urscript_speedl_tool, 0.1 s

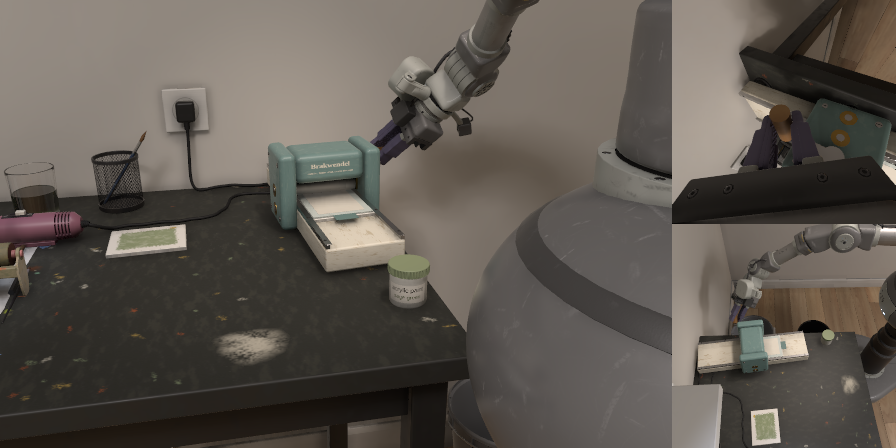R 77 281 1095, -64 69 35, 23 61 -76, 21. Camera 379, -1 36 93, 100 1 0

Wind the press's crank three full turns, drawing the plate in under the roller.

speedl(in_tool([0.029, 0.156, 0.065, 0.00, 0.00, 0.00]), a=5)
rq_move(203)
